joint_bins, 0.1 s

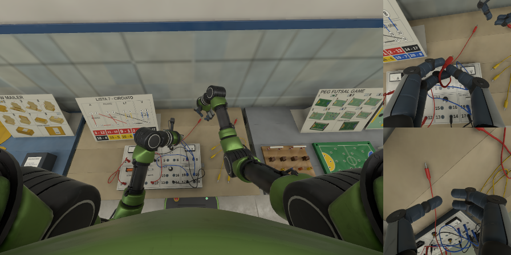R joints -11 21 79 25 -80 136, 587 -80 112, -15 -8 -98, -53 -83 15, 15, tips 0 -17 129, 12 15 131, -12 15 130. L joints -16 -19 137 30 -85 91, 418 92 224, 54 3 -84, -14 -98 -12, 0, tips 0 6 143, 12 -13 147, -12 2 142. Torso joints 716. Base. Head 0 62. Camera 96 0 905, 47 0 -88, 0 -100 0

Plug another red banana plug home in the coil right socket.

135 126 122 134 139 118 31 128 128 128 128 128 128 128 128 128 128 128 128 128 128 128 0 128 128 128 128 128 128 128 128 128 128 128 128 128 128 128
